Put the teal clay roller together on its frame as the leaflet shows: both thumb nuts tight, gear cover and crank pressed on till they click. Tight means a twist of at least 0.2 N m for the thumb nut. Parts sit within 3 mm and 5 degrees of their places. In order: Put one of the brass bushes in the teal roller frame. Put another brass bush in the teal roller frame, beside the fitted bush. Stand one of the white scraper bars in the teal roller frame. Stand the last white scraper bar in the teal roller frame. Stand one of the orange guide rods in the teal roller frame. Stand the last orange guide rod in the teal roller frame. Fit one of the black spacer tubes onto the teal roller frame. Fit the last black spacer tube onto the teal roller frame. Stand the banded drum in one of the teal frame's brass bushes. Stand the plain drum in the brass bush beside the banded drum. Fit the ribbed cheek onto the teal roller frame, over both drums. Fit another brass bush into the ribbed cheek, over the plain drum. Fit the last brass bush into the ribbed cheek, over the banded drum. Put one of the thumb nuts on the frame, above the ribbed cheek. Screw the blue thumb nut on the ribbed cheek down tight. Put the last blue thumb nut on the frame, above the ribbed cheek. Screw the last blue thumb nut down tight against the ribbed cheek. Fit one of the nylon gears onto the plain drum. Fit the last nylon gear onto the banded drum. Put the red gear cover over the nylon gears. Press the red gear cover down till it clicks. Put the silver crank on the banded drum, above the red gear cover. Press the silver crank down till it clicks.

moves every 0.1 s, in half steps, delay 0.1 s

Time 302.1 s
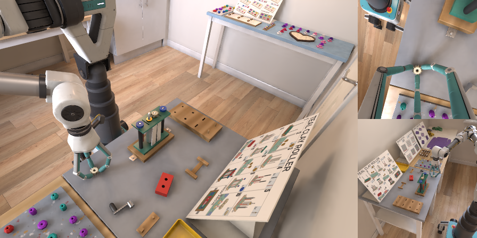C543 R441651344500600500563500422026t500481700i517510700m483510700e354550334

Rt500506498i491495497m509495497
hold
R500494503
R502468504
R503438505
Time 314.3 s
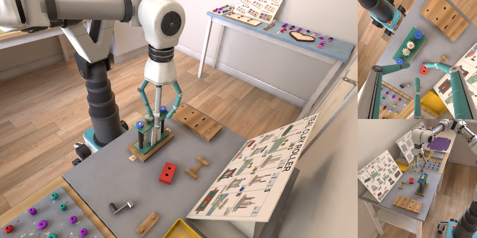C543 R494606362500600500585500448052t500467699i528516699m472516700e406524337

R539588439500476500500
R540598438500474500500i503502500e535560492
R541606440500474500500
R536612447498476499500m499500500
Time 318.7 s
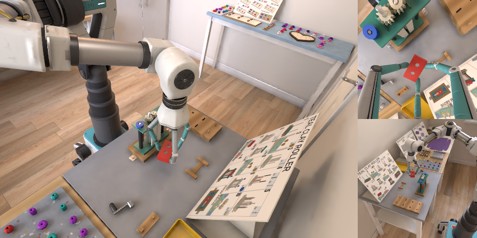C543 R500617353501600500592499461047t500466699i523514698m475515698e411531336

R455406587502530501500e474446510
R452420597500532500500
R447436604500534500500i501494500
R453462593500530503500
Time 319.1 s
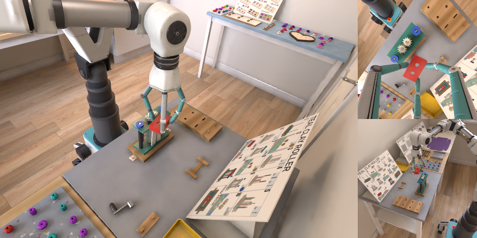C543 R492603368501600499583499445047t500466699i523514699m475515699e406521338

R466494568500522503500
R481522539502514501500
R492544519e504516495
R497546507
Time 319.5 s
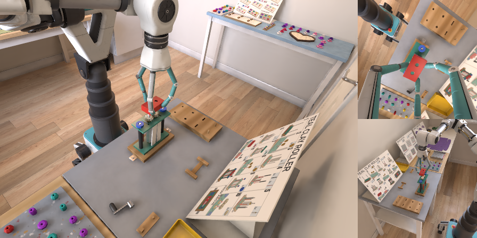C543 R488604377500600499577500436048t500466699i524514699m475515699e406520338

R499530504
hold
hold
hold
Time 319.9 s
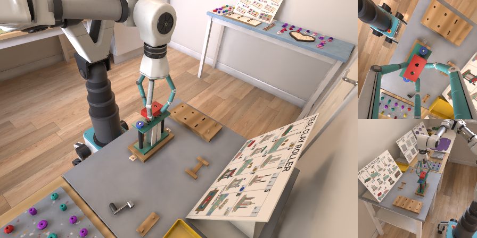C543 R488609377500600500577500436048t500466699i524514699m475515699e406522338

R499502502
R497504500503502500500
R496506499503504500500
R496506499503506500500
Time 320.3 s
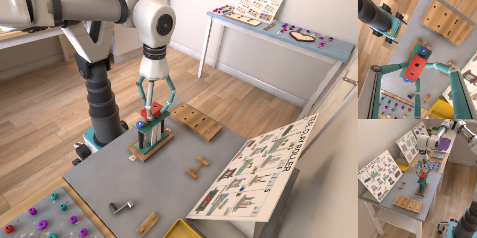C543 R487610377500600501576501435048t500466699i524514699m475515699e406523337

R497506500
R499504502
R500504503
R500504503
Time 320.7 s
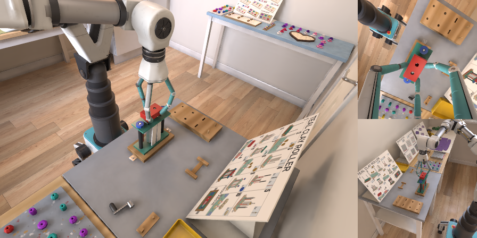C543 R487611377500600502575501434048t500466699i524514699m475515699e405523337

R500506503
R500506503
hold
hold
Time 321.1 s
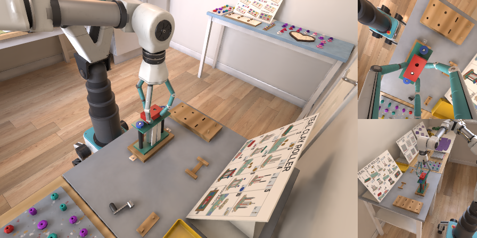C543 R487612377500600502575501434048t500466699i524514699m475515699e405524337

hold
R497504503
R497508503
R497512503
R500510503
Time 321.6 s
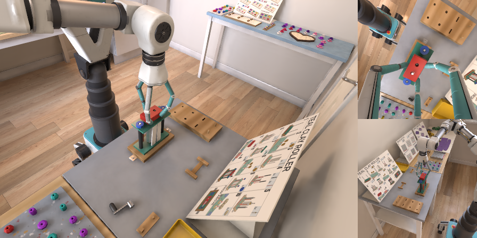C543 R487614377500600502575501434048t500466699i524514699m475515699e405525336

R500506503
R500502503
hold
hold
hold
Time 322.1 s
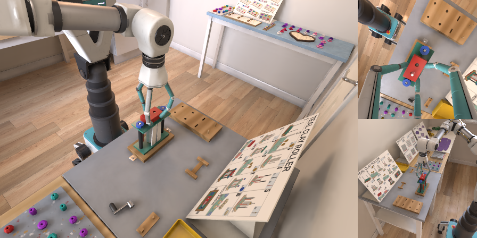C543 R487615377500600502575501434049t500465700i524514700m475516699e406525336

Rt500505499i501497500m502496499
Rt500499500i500500501m500500501
Ri501500500m499500500
Rt500499500i502501500m498500500
Rt500498500i503501500m497501500
Rt500498500i503501500m497501500
Rt500497500i503501500m497501500
Rt500499500i505503500m496502500
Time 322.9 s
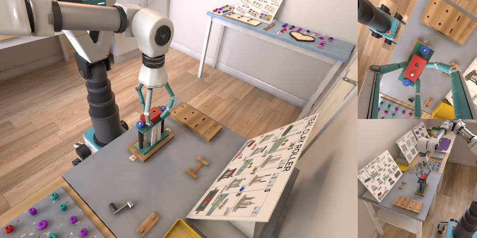C543 R487615377500600502575501434055t500462700i527516699m472517699e406525336

Rt500501500m497501500
Ri503502500
R500492503m499500500
R500480503
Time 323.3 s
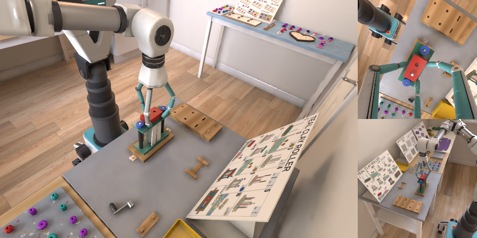C543 R487615377500600502575501434060t500463700i531518699m469518699e406525336

R502470504497500500500
R501468506
R499474504496500502500
hold
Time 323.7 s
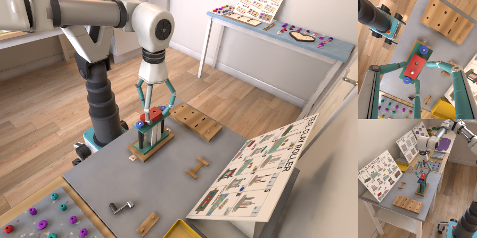C543 R487611377500600501575500434060t500463700i531518699m469518699e406523337

hold
hold
hold
R500498503498498499500t500505500i496498500m504498500
R500498503500496500500
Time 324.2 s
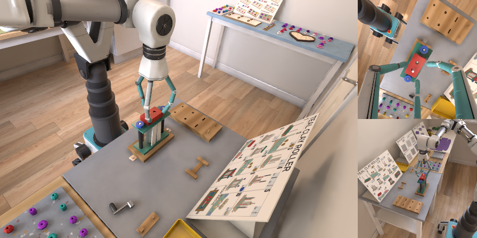C543 R487610377500600500575500434058t500464700i531518699m469518699e406523337

R499498504500490500500t500505500i496498500m504498500
R499498504500486500500t500505500i496497500m504497500
R498498506500482500500t500505500i496497500m504497500e496500499
R498498506500478500500t500505500i496497500m504498500
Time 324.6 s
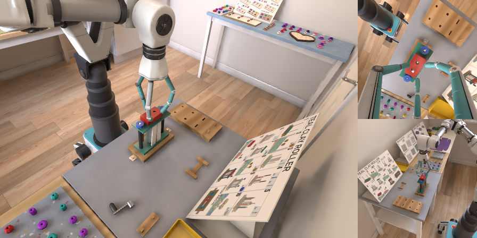C543 R487610377500600500581500441043t500472700i524514699m475514699e406523337

R497498507500474500500t500505500i496498500m504498500
R498498509500472500500t500505500i496498500m504498500
R498498506500472500500t500505500i496498500m504498500
R498498506500470500500t500505500i496498500m504498500
